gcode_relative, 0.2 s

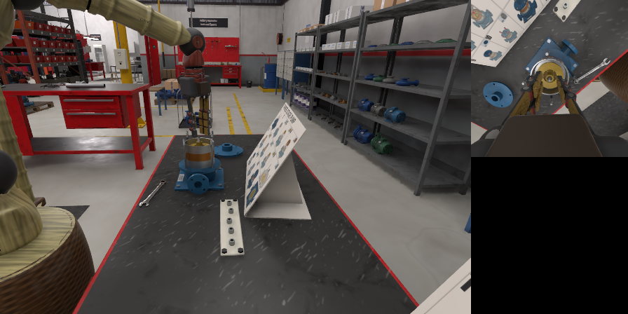R 534 270 196, 4 1 -100, -77 -63 -4, 32. Camera 552 -614 435, 11 93 -36, 99 -12 1

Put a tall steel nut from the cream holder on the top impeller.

G91 G1 X14.5 Y-32.1 Z15.2 A1.5 B-7.3 C6.5 S25.2
